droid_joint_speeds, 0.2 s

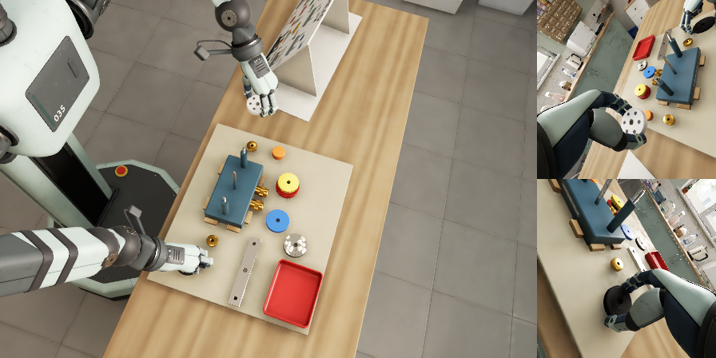R joints 132 33 15 132 9 29 -42, 433 -184 22, 0 1 -100, 94 34 0, 53, tips 13 7 105, 20 71 106, 5 74 105, -9 34 56. L joints 152 37 26 125 22 -2 -44, 467 167 157, 0 0 -100, -85 52 0, 42, tips 13 -12 105, 20 -67 105, 5 -67 106, -9 -36 47. Torso joints 700. Base. Camera 624 -369 936, -9 42 -90, 95 31 5

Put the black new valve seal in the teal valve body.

[0.00, 0.00, 0.00, 0.00, 0.00, 0.00, 0.00, 0.54, 0.000, -0.011, 0.000, 0.000, 0.001, 0.000, 0.000, -0.005, -0.001, 0.000, 0.000, 0.000, 0.00, 0.00, 0.00, 0.00, 0.00, 0.00, 0.00, 0.66, 0.000, 0.000, 0.000, 0.000, 0.000, 0.000, 0.000, 0.000, 0.000, 0.000, 0.000, 0.000, 0.000, 0.000, 0.000, 0.00]
